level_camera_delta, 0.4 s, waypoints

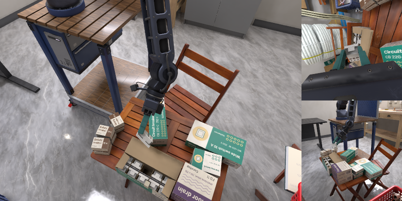R -31 602 330, -35 68 -64, 8 70 70, 36. Camera 1331, 0 79 61, 100 0 0

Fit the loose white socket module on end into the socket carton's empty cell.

R513506452517445571464
